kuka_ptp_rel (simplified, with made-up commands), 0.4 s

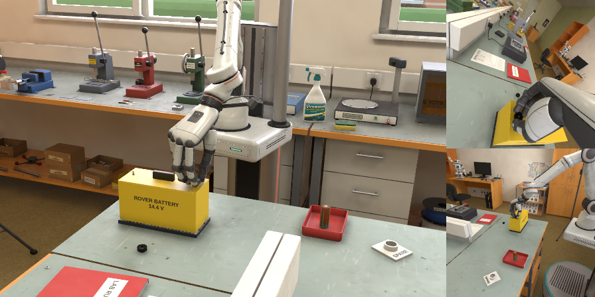R joints -28 13 117 -59 33 71, 599 218 156, 0 1 -100, 98 -17 0, 13, tips 22 50 175, 34 84 177, 8 85 177, -14 57 87, -30 58 78. Torso joints 525. Base. Camera 1651 927 686, -81 -48 -33, -52 85 2

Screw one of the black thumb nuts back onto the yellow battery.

PTP_REL {A1 -5.94, A2 8.93, A3 -12.42, A4 -3.80, A5 31.39, A6 18.03}
GRIP(0.0)
SET_thumb({thumb_x -1.9, thumb_y -14.5, thumb_z 6.3})
SET_index({index_x 1.0, index_y 7.3, index_z 3.5})
SET_middle({middle_x 1.2, middle_y 7.1, middle_z 4.2})
SET_ring({ring_x 0.3, ring_y 0.8, ring_z -5.0})
SET_little({little_x -1.3, little_y 1.5, little_z -4.2})
